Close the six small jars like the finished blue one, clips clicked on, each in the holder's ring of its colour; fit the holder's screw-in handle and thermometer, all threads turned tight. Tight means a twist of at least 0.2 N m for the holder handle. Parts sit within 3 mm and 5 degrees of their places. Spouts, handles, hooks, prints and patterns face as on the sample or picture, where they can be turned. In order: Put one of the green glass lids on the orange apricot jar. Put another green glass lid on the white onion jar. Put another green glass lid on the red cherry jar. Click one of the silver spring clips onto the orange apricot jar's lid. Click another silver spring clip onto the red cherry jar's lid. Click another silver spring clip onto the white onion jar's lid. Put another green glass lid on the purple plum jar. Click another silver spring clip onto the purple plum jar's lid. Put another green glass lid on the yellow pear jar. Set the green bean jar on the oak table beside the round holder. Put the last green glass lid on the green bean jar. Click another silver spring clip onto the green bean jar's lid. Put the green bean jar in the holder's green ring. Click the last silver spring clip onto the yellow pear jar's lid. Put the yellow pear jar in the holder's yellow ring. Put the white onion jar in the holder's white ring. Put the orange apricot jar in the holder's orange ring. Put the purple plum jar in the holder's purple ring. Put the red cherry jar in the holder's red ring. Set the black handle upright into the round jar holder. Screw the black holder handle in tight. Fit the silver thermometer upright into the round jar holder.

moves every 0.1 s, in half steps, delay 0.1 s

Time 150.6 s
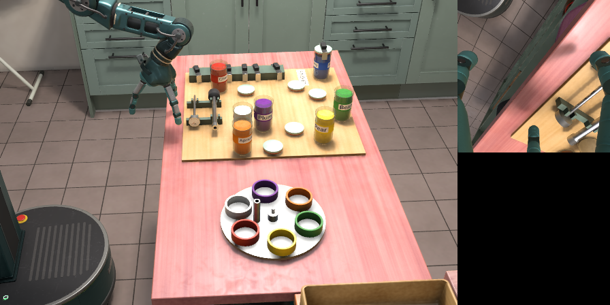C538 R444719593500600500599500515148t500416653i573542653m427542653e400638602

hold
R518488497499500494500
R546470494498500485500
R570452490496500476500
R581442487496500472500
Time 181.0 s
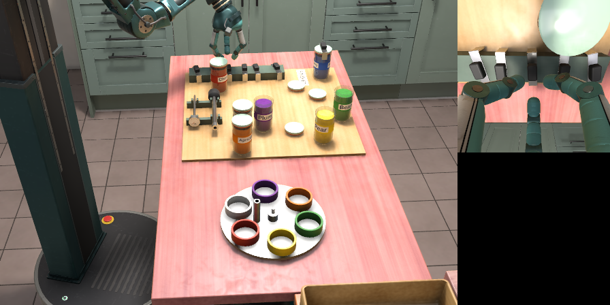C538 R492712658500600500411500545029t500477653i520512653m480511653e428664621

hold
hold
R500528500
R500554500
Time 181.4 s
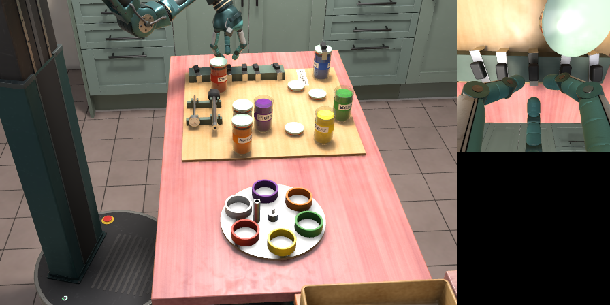C538 R492712658500600500410500544029t500477653i520512653m480511653e429664621

R498550499
R500530500
R500514500
hold
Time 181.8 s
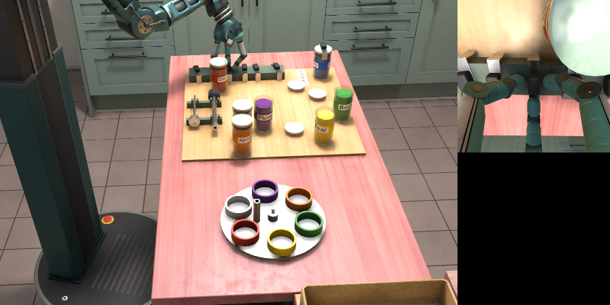C538 R492721658500600500410500544029t500477653i520512653m481511652e428664620

hold
R500468500
R507438500
R539438501501494498500
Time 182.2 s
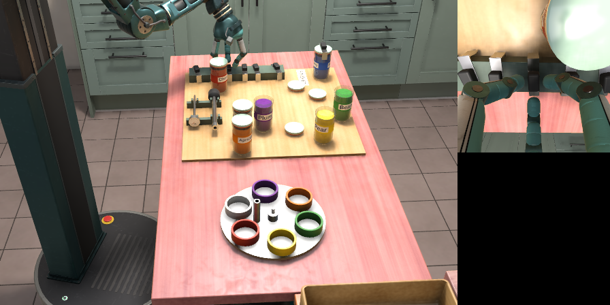C538 R492717658500600500410500544029t500477653i520512653m481511652e428664620

R575454500500490500500
R592476501499488502500
R591496502500486500500
R564512500
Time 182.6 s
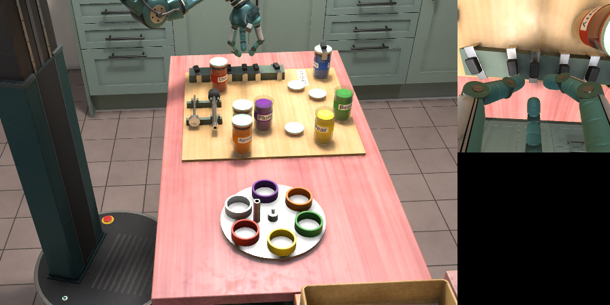C538 R508709658500600500407500537029t500477653i520512653m480511652e438658624

R533518500501496498500
R512512500
hold
hold
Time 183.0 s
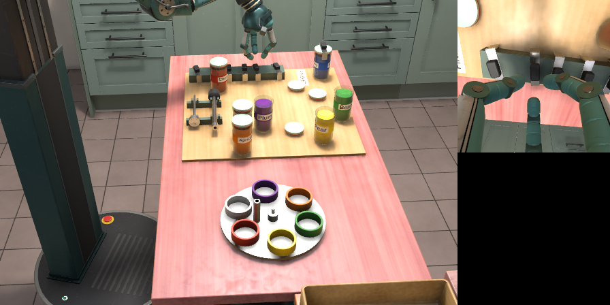C538 R515711658500600500406500534029t500477653i520512653m480511652e445653626

R500502500
R500506500
R501530498500498500500
R501552498500496500500
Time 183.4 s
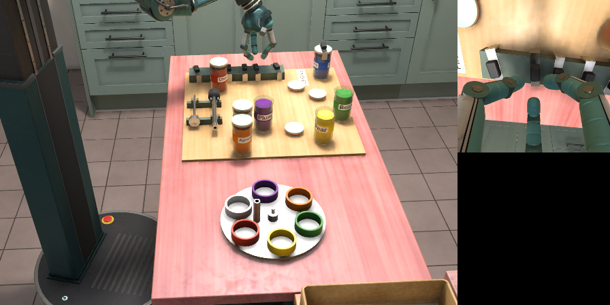C538 R515713658500600500406500534029t500477653i520512653m480511653e444653625

R498548499
R500530500
R500514500
hold
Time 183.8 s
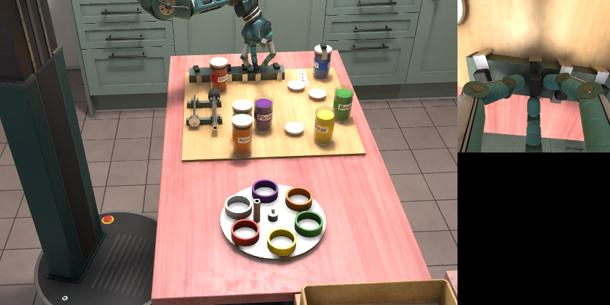C538 R515721658500600500406500533029t500477653i520512653m481511652e445653626

R498502499
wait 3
Rt500506500i495497500m504498500
hold
Rt500506500i495497500m504498500
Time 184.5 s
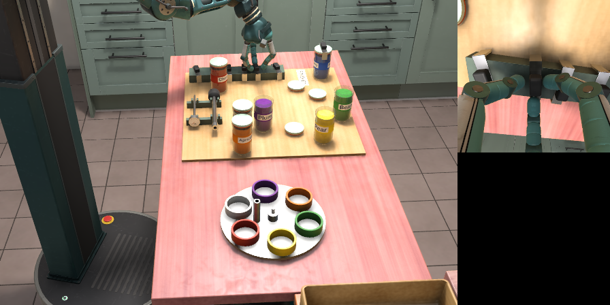C538 R515721658500600500406500533027t500479653i519511653m481511652e445653626

Ri500500499m504497500
Rt500508496i489494494m509495495
Rt500517490i477486485m521488486
R503482499t500520488i474485482m522487484
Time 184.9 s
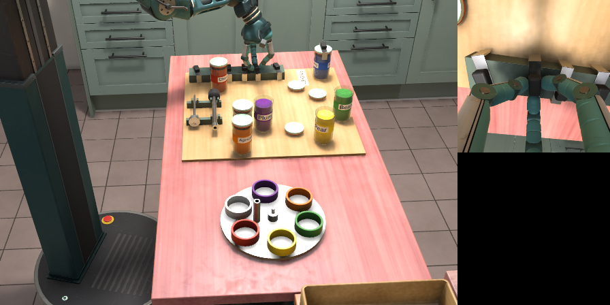C538 R514722658500600500406500533016t500485652i516509652m486508652e445653626

R501450498t500516491i478487486m517490489
R498432477500508500500t500518490i476486484m518490488
R493434444500520500500t500520488i473484481m521488486
R490446418499530502500t500523486i470482478m524486483
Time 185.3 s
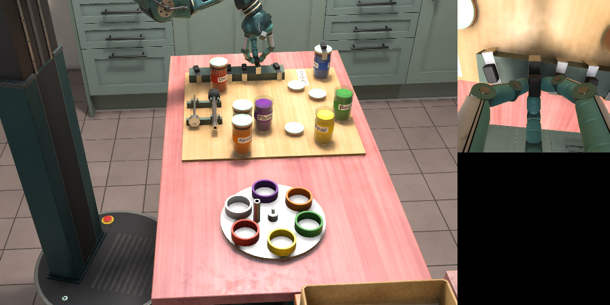C538 R515713656500600500406500535013t500486651i515508651m488507650e444654624

R488458405499534502500t500525483i467480474m527485479
R489464401500536500500t500526482i466480472m528484478
R489470401500536500500t500526483i467480473m527485479
R489472401499536502500i467479472m527484478
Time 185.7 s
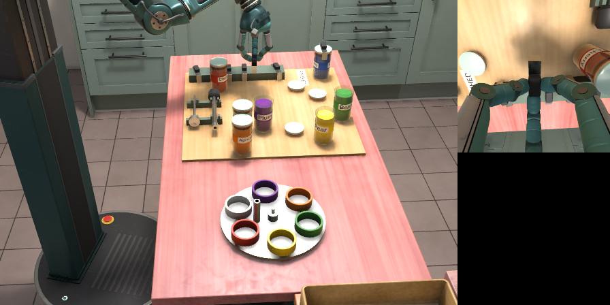C538 R512703636501600500418500557012t500487651i514508651m489506649e441660615

R488474398499536502500t500527482i466479471
R488476398499536502500i466479471m528484478
R488478398499536502500i466479471
R488480398497536501500t500525484i468480474m526486481
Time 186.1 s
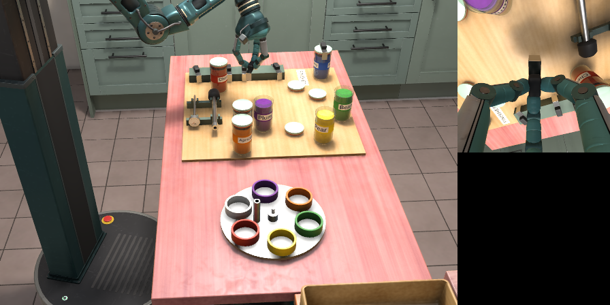C538 R510697614500600501436500577012t500487651i514508651m489506649e440662607

R488480398498536499500t501522486i471481478m522488484
R489482397500538500500t501519489i475483482m519490488
R487486397499538502500t501519489i475483482m518490488
R487488397497536501500t501519489i475483482
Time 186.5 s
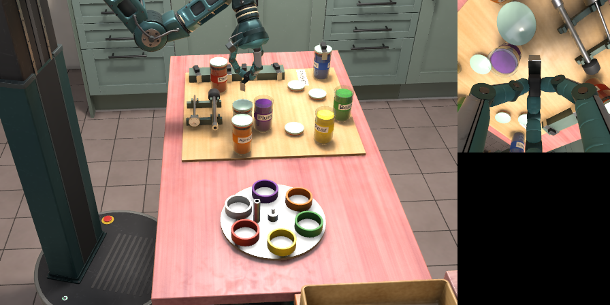C538 R507693592501600501460500592012t500486651i514508651m489506649e441663599

R489488397498536499500t501521487i473482480m520489486
R490494399500536500500t501519489i475482482m519490488
R489502404499534502500t501519489i475482482m518490488
R489510423499528502500t501519489i475482482
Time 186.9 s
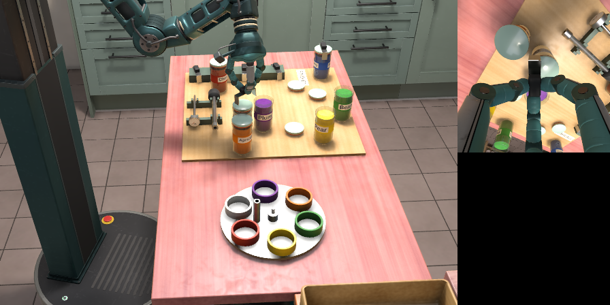C538 R505691569501600500486500599012t500486651i514508651m489506650e443662590

R494516454498518499500t501519489i476482482
R497516479498508499500t501519489i476482482
R499508494t501519489i476482482m518490489
Rt501519489i476482482m518490489
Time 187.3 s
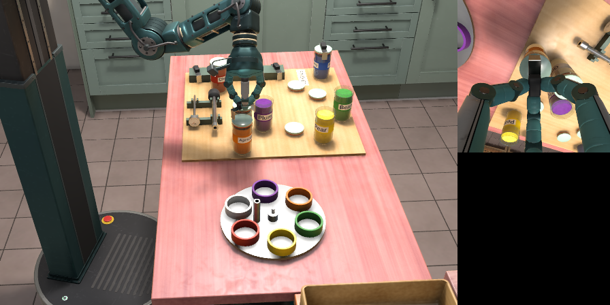C538 R503694557500600500501500600012t500486651i514508651m489506650e443661585

Rt501519489i476481482m518490489
Rt501519489i476481482m518490489
R500510500500502500500t501519489i476481482m518491489
R498530503500506500500t501519489i476481482m517491489
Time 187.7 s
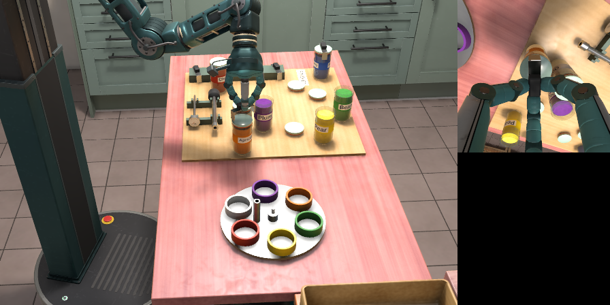C538 R503694558500600500501500600012t500486651i514508651m489506650e443661585

R500538504500506500500t501519489i476481482
R501532503t501519489i476481482m517491490
R499522502t501519489i476481482m517491490
R500514500t501519489i476481482m517491490
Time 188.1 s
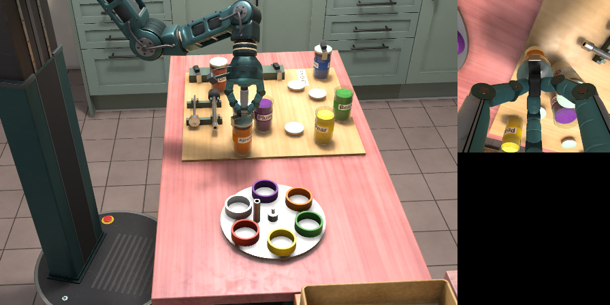C538 R503700558500600500505500600012t500486651i514508651m489507650e442662586

R500510500t501519489i476481482m517491490
R500508500t501519489i476481482m516491490
R500508500t501519489i476481482m516491490
R500512500t501522486i473479478m520490487
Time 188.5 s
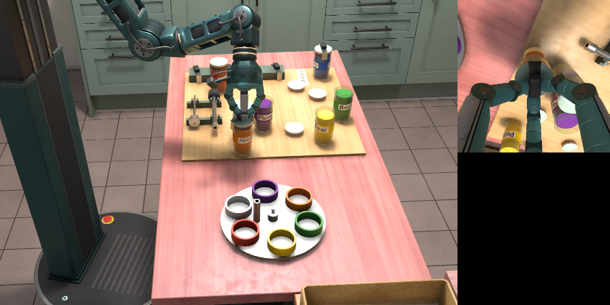C538 R503703558500600500505500600012t500486651i514508651m489507650e441663586

Rt501524484i470478475m523488484
R500512500t501527482i467476471m526486481
Rt501528481i467476469m526486480
Rt501528481i466476469m526486480
Rt501528481i467476470m526486481
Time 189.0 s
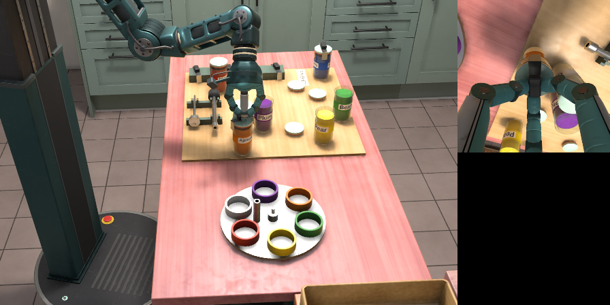C538 R503703558501600500505500600011t500487651i514508651m489506649e441663586

R498512499t501527481i468476471m526486481
R498516499t501527482i467476471
R500520500t501527482i467476471m526486482
R499522502t501527482i468476471m525486482
R498522499t500526483i466480472m529483475
R498522499
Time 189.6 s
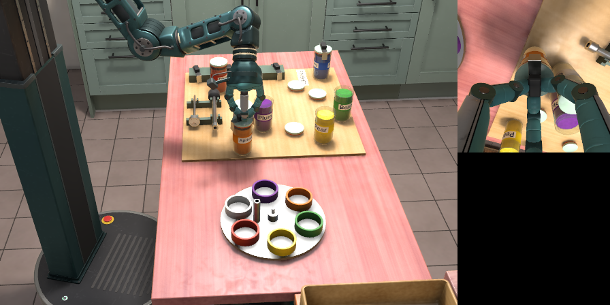C538 R504703558501600499505501600011t500487650i514508651m490506649e441663586

hold
hold
R498508499
R498498499
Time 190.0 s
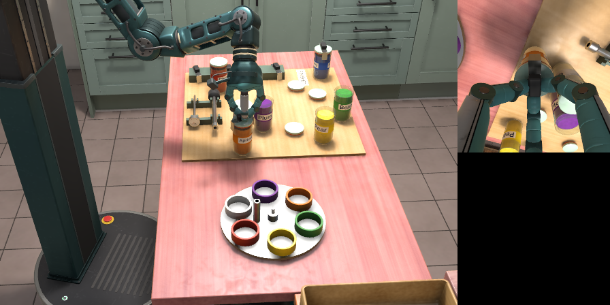C538 R504703558501600499505501600011t500487650i514508651m490506649e441663586

R498496499
Rt500524484i468482475m526485479
Rt500519489i474485482m520489486
Ri475485483m519489487
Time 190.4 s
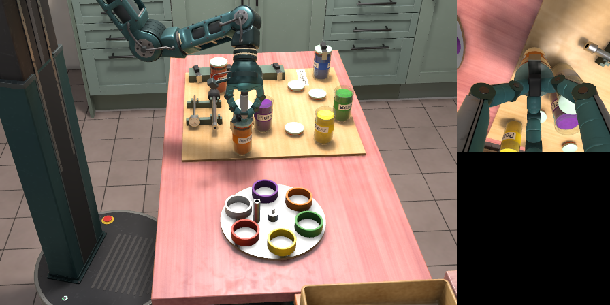C538 R503703558500600500505500600011t500486651i514508651m490506649e441663586

Rt500521488i472484480m522487484
R503498499500490500500t500524485i469482476m525485480
R502498501500478500500t500527483i466480472m528484476
R499498502498470499500t500527482i466480471
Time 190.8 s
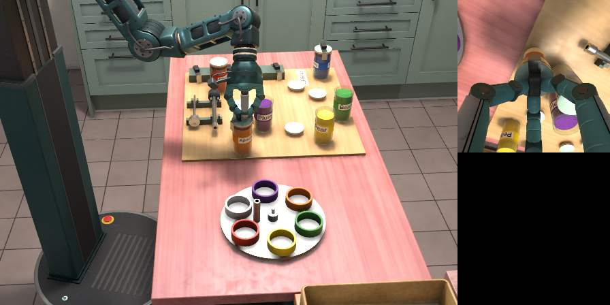C538 R504703558500600500499500600011t500486651i514508651m490506649e441663586

R496498502498468499500t500524485i469482476m525486480
R499498502500468500500t500519490i475485483m519489487
R500500500500468500500t500521488i472484480m521488484
R499500502501466498500t500524485i469482476m524486480
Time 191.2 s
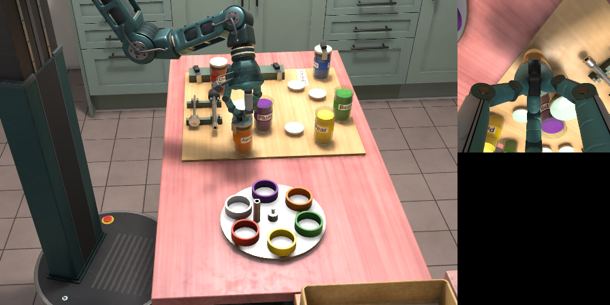C538 R503703559500600499475501597011t500486651i514508651m490506649e437665586

R497500501501468498500t500522487i472483480m521487484
R497498501500468500500t500519489i475485483m519489487
R497498501500468500500
R499500502500468500500t500520488i474484481m520488485
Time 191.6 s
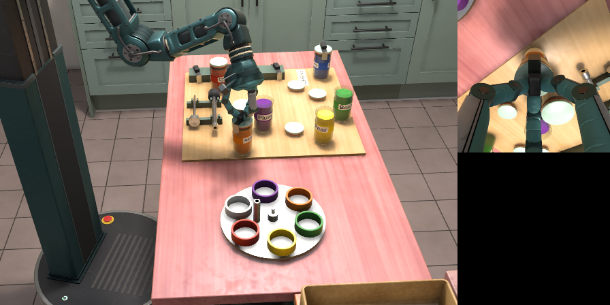C538 R503703559500600499452501588011t500486651i514508651m490506649e433667586

R499500502500468500500t500522487i472483480m521487484
R500498500501478498500t500519489i475485482m519489486
Ri475485482
R500500500500498500500t500520488i474484481m520488485
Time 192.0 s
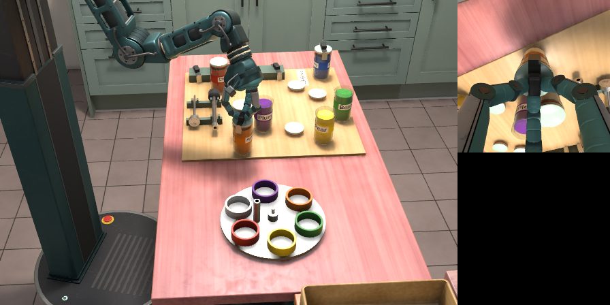C538 R503703559501600500436501577011t500486651i514508651m490506649e430668586

R499500502t500523486i471482478m523486482
Rt500520488i474484481m520488485
Rt500519489i475485482m519489486
Ri475484482
Rt500511494i485491491m511493493
R498498499t500501500i498499500m501499500
Rt500499500i501500500m499500500
